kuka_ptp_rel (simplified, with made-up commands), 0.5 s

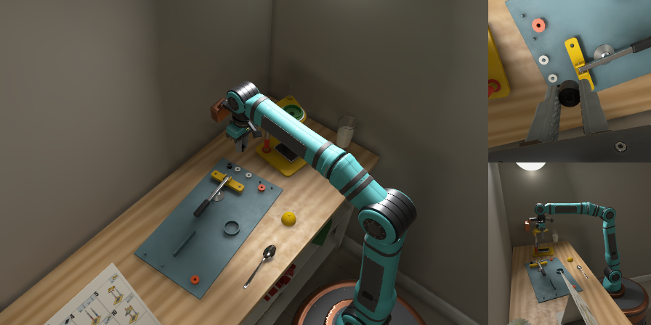R joints -15 4 83 3 93 -3, 672 179 256, -2 4 -100, -31 95 5, 21. Base. Camera -181 640 1347, 56 -31 -77, -49 -87 0

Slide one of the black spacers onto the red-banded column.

PTP_REL {A1 9.70, A2 7.34, A3 -15.25, A4 -1.07, A5 8.00, A6 2.54}
GRIP(8.7)
